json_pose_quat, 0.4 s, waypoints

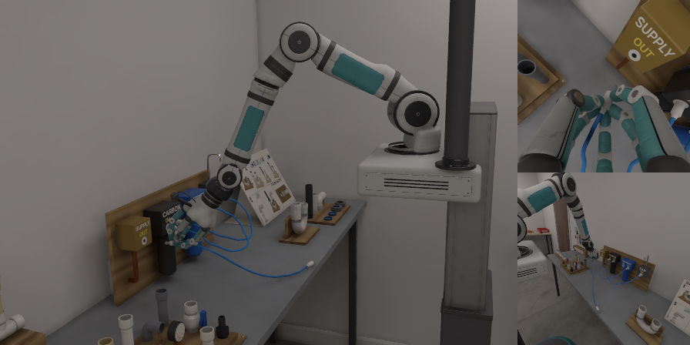R 680 225 195, 58 22 -78, -2 -96 -29, 8, tips 0 -12 145, 24 -4 147, 7 10 146, -4 10 143, -8 -6 143. Base. Camera -102 1436 711, 39 -90 -22, -92 -39 -4
{"arm": {"position": [0.680, 0.225, 0.195], "rotation": [0.137, -0.942, 0.057, -0.302], "gripper": 0.008, "thumb": [0.000, -0.012, 0.145], "index": [0.024, -0.004, 0.147], "middle": [0.007, 0.010, 0.146], "ring": [-0.004, 0.010, 0.143], "little": [-0.008, -0.006, 0.143]}, "base": [0.000, 0.000, 0.000]}

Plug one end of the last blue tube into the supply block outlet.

{"arm": {"position": [0.723, 0.244, 0.196], "rotation": [0.168, -0.912, 0.186, -0.324], "gripper": 0.050, "thumb": [0.000, 0.026, 0.108], "index": [-0.027, 0.009, 0.088], "middle": [-0.022, -0.031, 0.083], "ring": [0.021, -0.029, 0.086], "little": [0.034, 0.013, 0.087]}}
